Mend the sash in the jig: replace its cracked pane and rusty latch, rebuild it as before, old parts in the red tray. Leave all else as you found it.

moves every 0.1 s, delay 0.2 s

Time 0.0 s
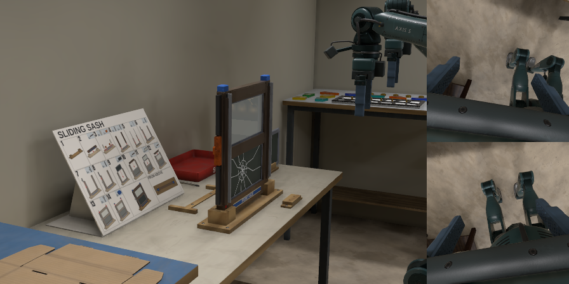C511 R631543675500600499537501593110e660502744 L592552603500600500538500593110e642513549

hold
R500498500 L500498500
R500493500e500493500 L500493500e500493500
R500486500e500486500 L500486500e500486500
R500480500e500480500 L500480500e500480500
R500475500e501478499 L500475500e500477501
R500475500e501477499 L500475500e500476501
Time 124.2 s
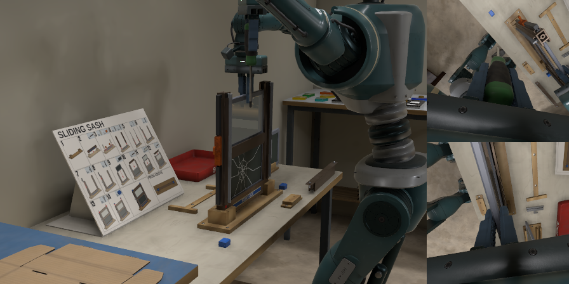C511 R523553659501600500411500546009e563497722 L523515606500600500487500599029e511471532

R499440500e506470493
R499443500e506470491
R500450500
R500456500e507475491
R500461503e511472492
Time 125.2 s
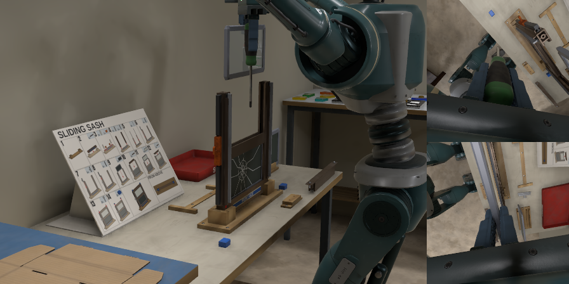C511 R523506665500600500411500546009e572471718 L524515605500600500487500599029e511470532

R503503565500501500500e528510525
R503504565e528507520
R503504566e526505516
R503503565e521509514
R502503565e515512512
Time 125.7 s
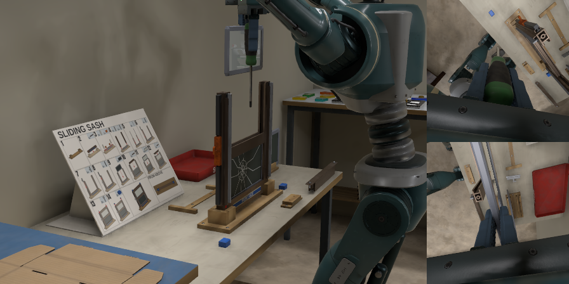C511 R524508695500600500411500546009e588475732 L524515605500600500487500599029e511470532

R502504565e511511510
R503507564500500499500e509511508
R504513562e506512507
R505527555e508517509
R506540546e511521511
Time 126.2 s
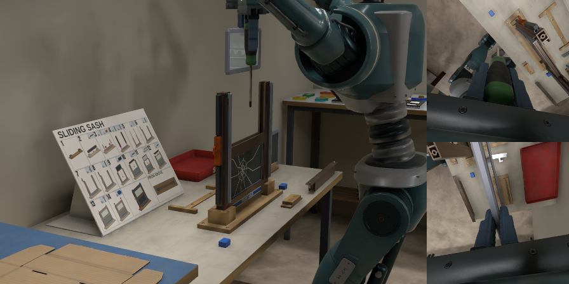C511 R526511733500600499411500546009e596481738 L524515606500600500487500599029e511470532

R508553533e513524512
R508559523e514525511
R509561517e513526510
R509561515
R508562514
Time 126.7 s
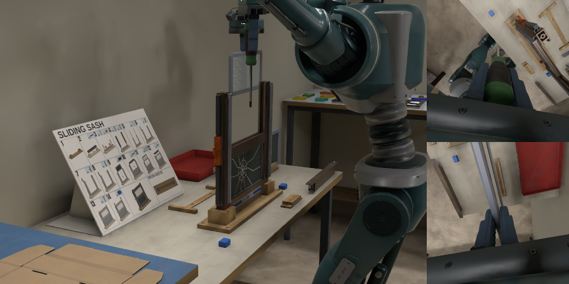C511 R529534756500600500412500547009e602492743 L524515606500600500487500599029e511470532

R506563511
R504563507499499500500
R503563503
R501561501e493521500
R500555499e493518498
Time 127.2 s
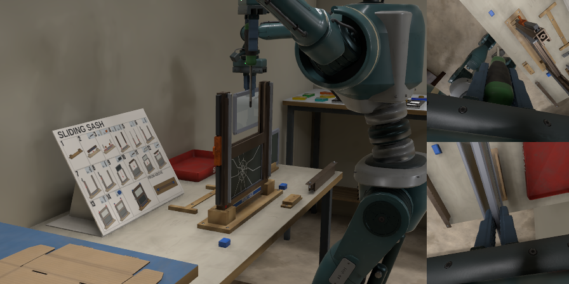C511 R533567762500600500411500546009e606506747 L524515606500600500487500599029e511470532

R500542499e491513499
R501528499 Le501499500
R500512499
R500503500
hold
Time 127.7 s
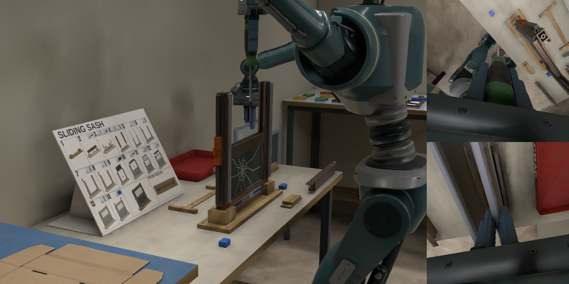C511 R533594763500600499411501546009e602514746 L524515606500600500487500599029e511471532

hold
hold
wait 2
R500497499
hold
R500498500
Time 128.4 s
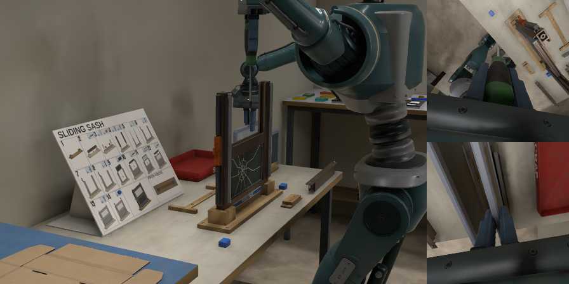C511 R533595763500600500411500546009e601514746 L524515606500600500487500599029e511470532

hold
hold
R500505500
R500511500
R500514500
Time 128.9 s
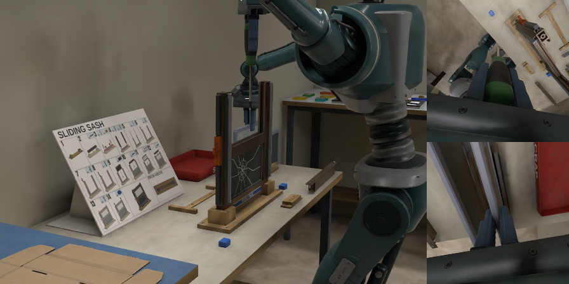C511 R533595763500600500411500546009e602514746 L524515606500600500487500599029e511470532

R500514499
R501514499
R501513499500500500500
R501507500
hold
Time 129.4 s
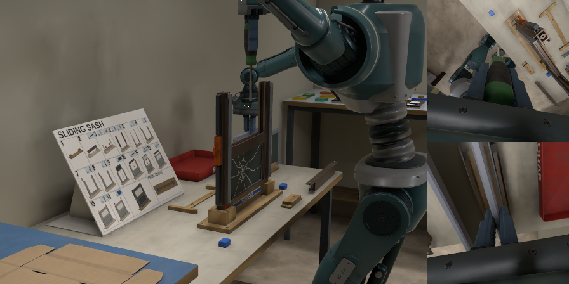C511 R533602763500600500411500546009e600518746 L524515606500600500487500599029e511470532

hold
R501505500499500500512
hold
R502504500
R502502500
R502487500
R501469500
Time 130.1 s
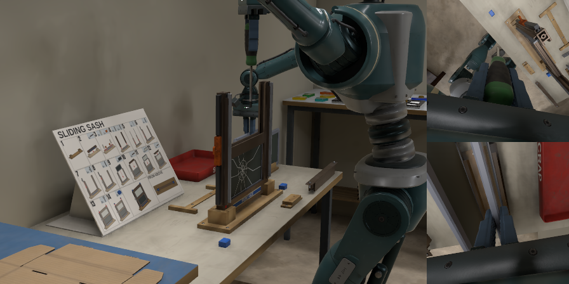C511 R533602763500600501412500547009e600518745 L524515605500600500487500599029e511470532

R500449498
R501439495
R500436488
R500438480e511475500
R501441472
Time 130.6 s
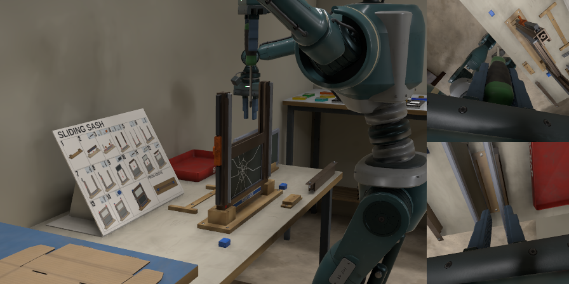C511 R533580761500600500411500547021e605511747 L524515605500600500487500599029e511470532

R502443466
R501445463
R500447462
R499451457e494478495
R498456452500500500522e490478494
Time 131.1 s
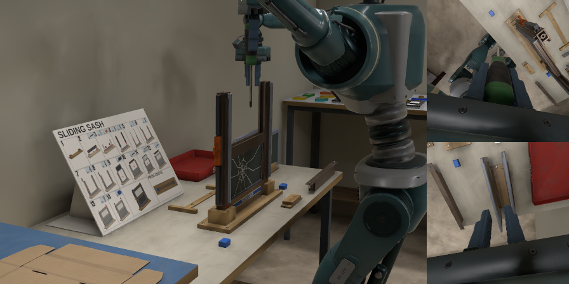C511 R534550745499600500411500546021e609500746 L524515605500600500487500599029e511470532

R496465446e484479492
R494475441e479482491
R491485437e473484489
R490493436500500500500e468485486
R490498435e466485483
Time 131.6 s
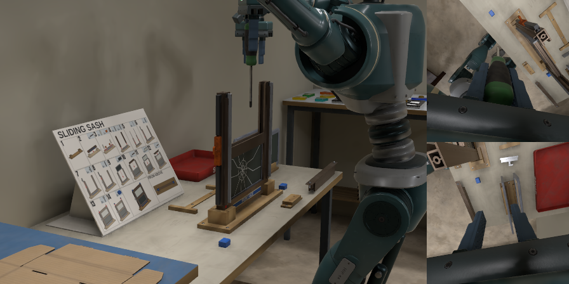C511 R532531717500600500411500546043e603490743 L524515605500600500487500599029e511470532

R490500435e464486480
R489501435e461487476
R489502435499500500492e460488472
R489509437e461491470
R491520442e463497470
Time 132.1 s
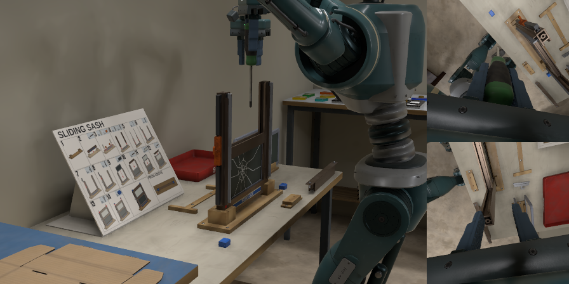C511 R527530686500600500411500546043e585482733 L524515606500600500487500599029e511470532

R493538457
R496554474
R498563489e482526496
R500566497e486528499
R500566500e488529500
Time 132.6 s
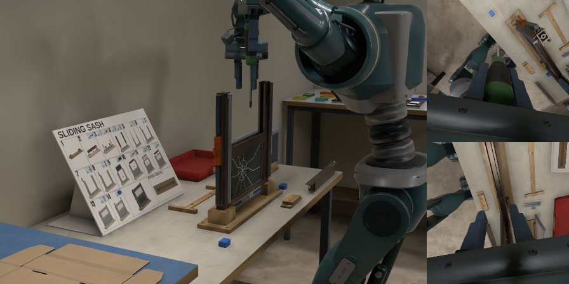C511 R523548659501600500411501546035e567484721 L524515605500600500487500599029e511470532

R501563500e488533499
R500553500e491528499
R500542500
R500529500500500501500
R500520500500500501465
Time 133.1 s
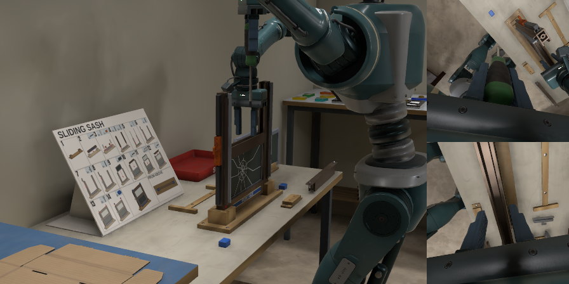C511 R523580659501600500411501546035e560499720 L524515606500600500487500599029e511470532

R500510500
R500503500
hold
hold
hold
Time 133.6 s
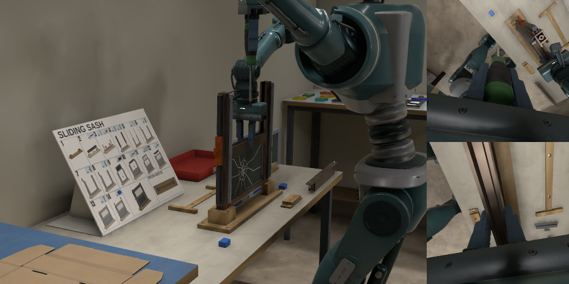C511 R523587659500600500412500547021e559504719 L524515605500600500487500599029e511470532

hold
hold
R500501500
hold
hold
R501501500
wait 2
R500489500
R500473500
R499456500
R500447501e510470503
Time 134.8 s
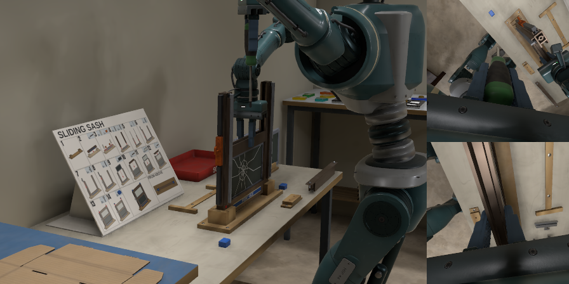C511 R523584659500600500411500547021e559504719 L523515606500600500487500599029e511470532

R500442501e511467501
R500442500e511470500
R500445500e510475499
R499450500e509478498
R499455500e507480496
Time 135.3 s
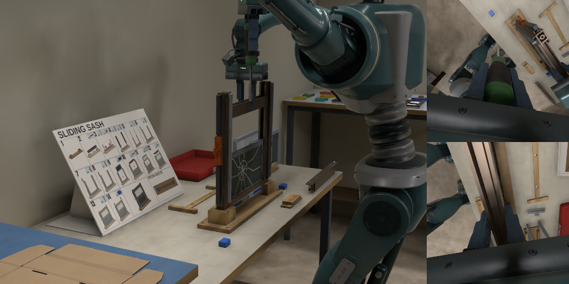C511 R523556659500600500411500546021e564489721 L524515605500600500487500599029e511470532

R500459500
R507467510
R517476523
R527487538
R535495547e546505535
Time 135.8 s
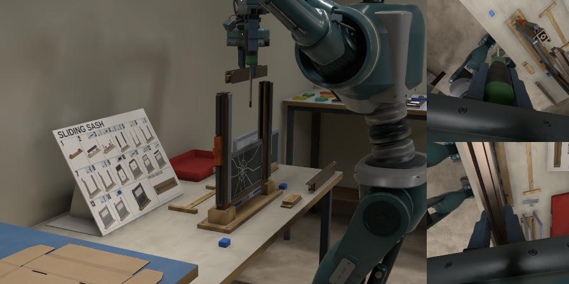C511 R525535662500600500411500546021e569480721 L523515605500600500487500599029e511470532

R539501552e555509536
R540502553e558514532
R540502553e561519528
R540502553e562522522
R540502553e563524516
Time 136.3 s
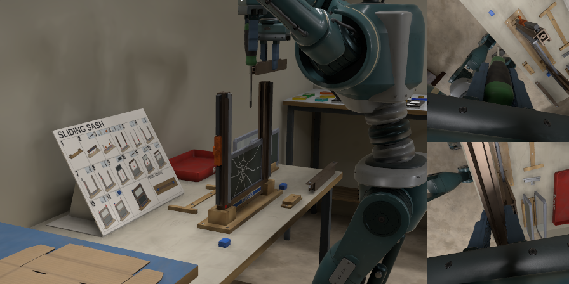C511 R544533687499600499411499546021e594483738 L524515605500600500487500599029e511470532

R539502553e562527510
R539503553500500499500e561529504
R539505553e558529498
R536514550
R532528546
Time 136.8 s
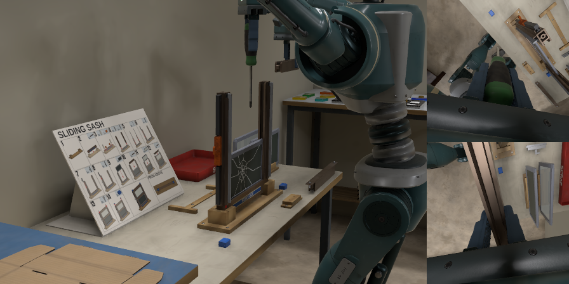C511 R564534715499600499411500546021e628497746 L524515605500600500487500599029e511470532

R525544536
R517556525
R510562517
R507564513
R506564511500500500500
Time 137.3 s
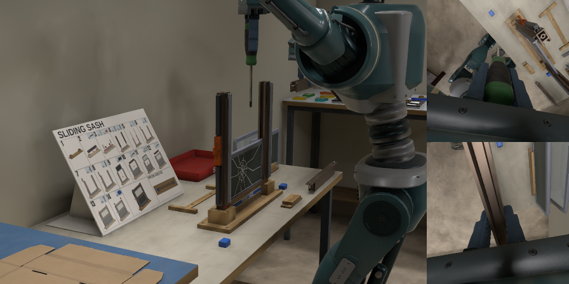C511 R577555734500600500411500546021e650511741 L524515606500600500487500599029e511470532

R506565511
R506565511
R506565511
R506565510
R505565509
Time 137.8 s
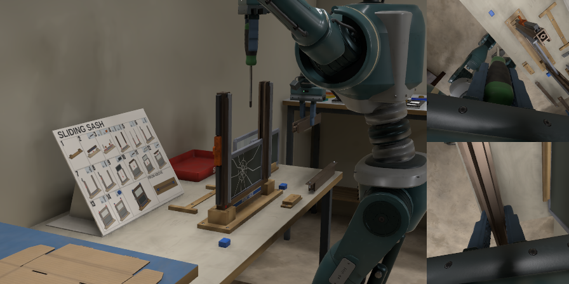C511 R581589740500600500411500547021e653514740 L524515606500600500487500599029e511470532

R503563507
R502562504500499500500
R501552501
R500539500
R500525499
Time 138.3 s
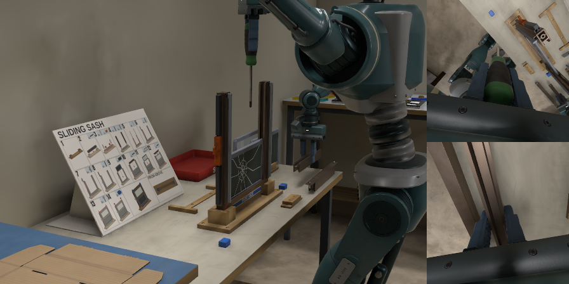C511 R583622744500600500411501546021e641517745 L524515606500600500487500599029e511470532

R500517499
R500509500
hold
hold
R500503500499500500513
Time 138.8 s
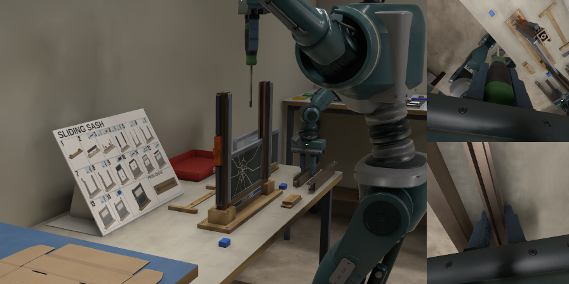C511 R583632744500600500411500546021e633522746 L524515605500600500487500599029e511470532

hold
hold
R500497500500500500500
R500482500
R500465500
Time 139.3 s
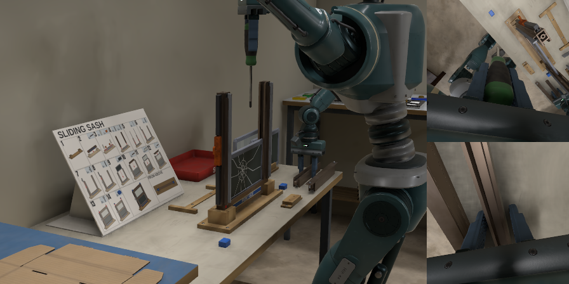C511 R582633744500600500411500546034e633522746 L524515606500600500487500599029e511470532

R499448499
R498438498
R494434494
R491435490
R489436487
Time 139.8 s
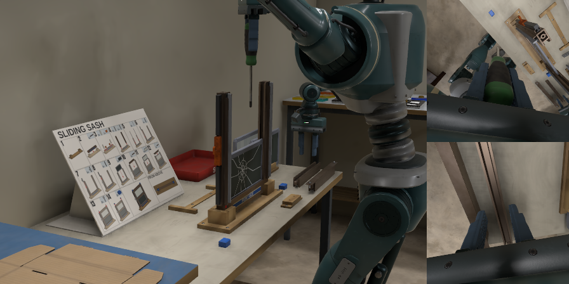C511 R582609743500600500411500546034e645516743 L524515605500600500487500599029e511470532

R487436484
R485436482
R485437482
R485437482
R484437482500501499500
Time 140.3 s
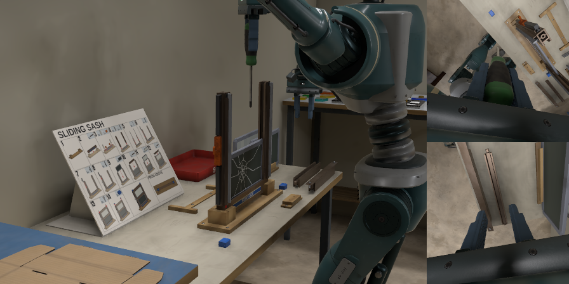C511 R576575735500600500411500546034e651513741 L524515605500600500487500599029e511470532

R483437480e473483509 Le500500500
R482439478500500500496
R478444471
R473454463
R467467454
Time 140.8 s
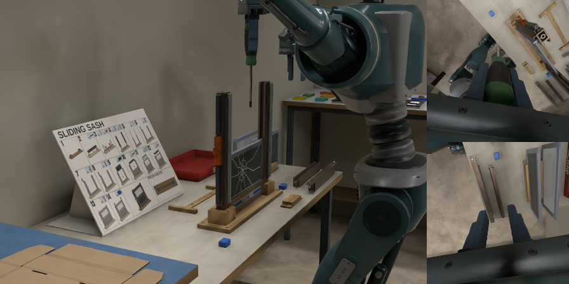C511 R567543725499600500411499546030e639506745 L524515606500600500487500599029e511470532

R464479449500500500500e440470497
R463490446e438472491
R463497445e438476486
R462501444e437480480
R461501444e438482474
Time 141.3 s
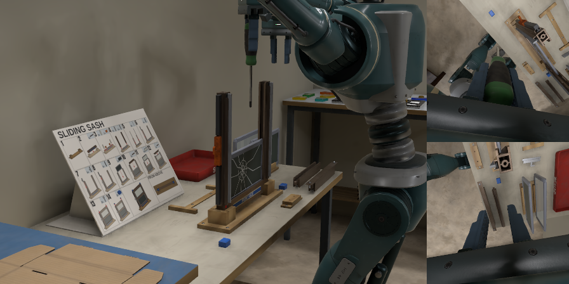C511 R552530702500600500411500546030e611492745 L524515605500600500487500599029e511470532

R462502444e440485468
R463505444500500501492e444489465
R465517449e449498465
R469532456e456508469
R480549471e469519482
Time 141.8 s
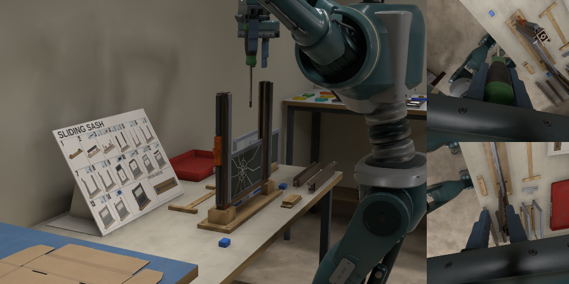C511 R531531670500600501411500546022e579483731 L524515605500600500487500599029e511470532

R490561486e480526493
R497567496e487531500
R499568499e490533502
R500567500e491534501
R501564500e491534498
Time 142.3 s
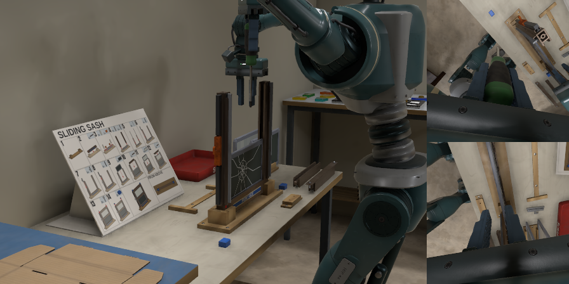C511 R523560659500600500411500546022e564492721 L524515606500600500487500599029e511470532

R501555500e494530499
R500543500e495523497
R500530500
R500520500499500500478
R500510500
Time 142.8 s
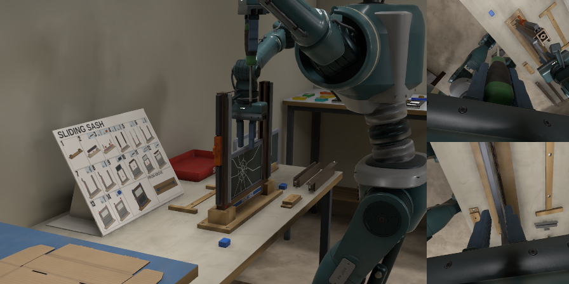C511 R523588659500600500411500546022e559508720 L524515605500600500487500599029e511470532

R500503500500500500500
hold
hold
hold
hold
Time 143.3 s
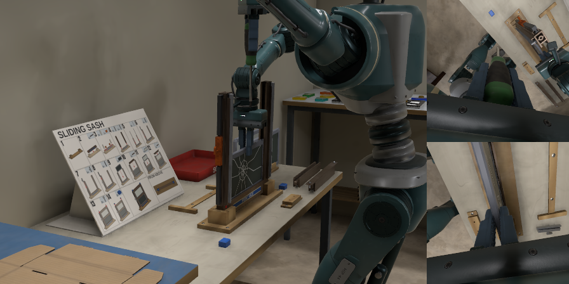C511 R523592659500600500411500546009e559512720 L524515606500600500487500599029e511471532

hold
R500483500
R500465500
R499449500
R500442500e507469503
R500439500e508467502
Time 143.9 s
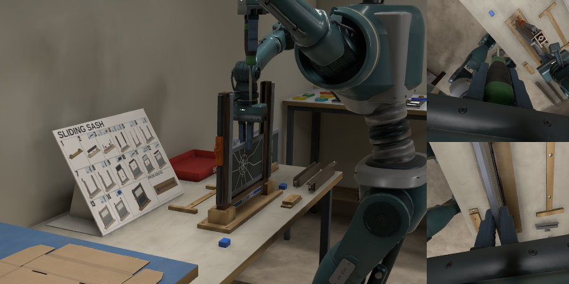C511 R523586659500600500411500546009e560508721 L523515606500600500487500599029e511471532

R500440500e509467501 L500500500
R499440500e509470499
R499440500e509471498
R499440500e509472496
R499440500e509473495
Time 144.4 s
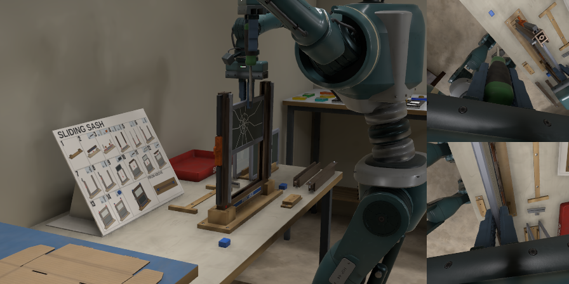C511 R523555659500600500411500546009e564492722 L523515606500600500487500599029e511470532

R499441500e508475493
R500444500e507476492
R500450500e506479491
R499456501e505482491
R499461505e506485494
